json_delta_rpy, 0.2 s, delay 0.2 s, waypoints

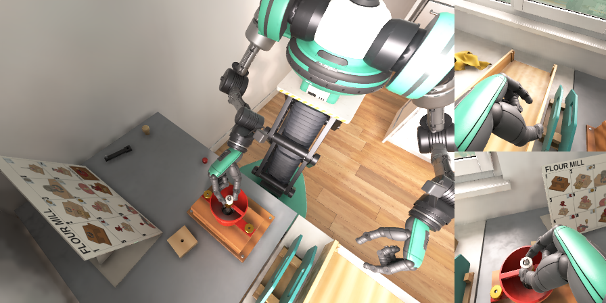R 517 -31 196, 36 55 -75, 84 -55 0, 7, tips 17 31 124, 16 62 125, 7 45 63, -10 43 56, -22 42 51. L 441 314 221, 40 -58 -70, -82 -57 0, 24, tips 15 -20 124, 15 -74 125, 6 -43 74, -10 -40 66, -22 -39 60. Base. Camera 733 87 775, -48 -30 -82, -59 81 5

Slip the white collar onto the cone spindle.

{"right": {"position": {"x": 0.1, "y": 0.1, "z": -9.3}, "rotation": {"roll": 0.9, "pitch": -0.1, "yaw": 0.2}, "grip": 0.00, "thumb": {"thumb_x": 0.1, "thumb_y": -1.0, "thumb_z": 0.0}, "index": {"index_x": 0.0, "index_y": -1.0, "index_z": 0.0}, "middle": {"middle_x": 0.0, "middle_y": -0.8, "middle_z": 0.5}, "ring": {"ring_x": 0.5, "ring_y": -1.3, "ring_z": 1.0}, "little": {"little_x": 0.3, "little_y": 0.0, "little_z": -0.1}}, "left": {"position": {"x": 0.0, "y": -0.7, "z": 0.1}, "rotation": {"roll": 0.1, "pitch": 0.1, "yaw": -0.5}, "thumb": {"thumb_x": -0.2, "thumb_y": 0.0, "thumb_z": 0.0}, "index": {"index_x": -0.1, "index_y": 0.4, "index_z": 0.0}, "middle": {"middle_x": 0.0, "middle_y": -0.1, "middle_z": -0.7}, "ring": {"ring_x": 0.0, "ring_y": 0.7, "ring_z": 0.4}, "little": {"little_x": 0.2, "little_y": 0.0, "little_z": 0.0}}, "base": {"forward": -0.1, "left": -0.2, "turn_left": 0.0}}
